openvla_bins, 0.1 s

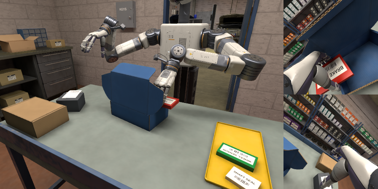R -245 -219 859, -17 98 6, -45 -2 -89, 96, tips 15 -12 123, 21 105 124, 4 106 126, -12 107 122, -28 105 102. L 83 21 761, -2 91 42, 61 -32 72, 81, tips 15 5 125, 21 -91 126, 4 -91 126, -12 -90 121, -27 -89 109. Base. Camera 450, -1 -92 -40

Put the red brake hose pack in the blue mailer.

128 128 128 128 128 128 255 128 128 128 128 128 128 128 128 128 128 128 128 128 128 128 113 124 138 128 129 127 177 128 128 128 128 128 128 128 128 128 128 128 128 128 128 128 128 128 128
